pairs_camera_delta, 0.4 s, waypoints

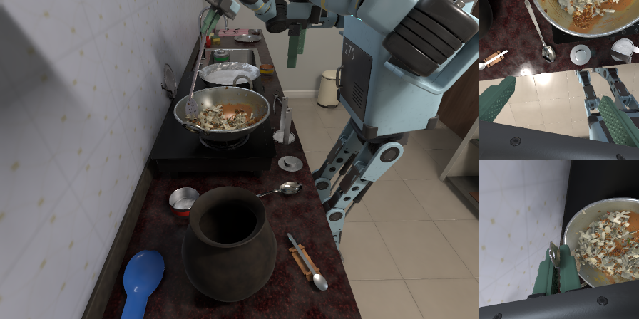R -109 -416 843, -54 79 31, 74 25 63, 5. L 145 -267 672, 1 79 62, 33 -58 74, 108. Base. Camera 1453, -1 -78 -62

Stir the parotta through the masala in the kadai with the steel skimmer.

R: position x=+10 y=+25 z=+33 rotation rx=-1.0 ry=+2.5 rz=+0.1 grip=-5 | L: position x=+0 y=+0 z=+0 | base forward=+0 left=+0 turn_left=+0.0
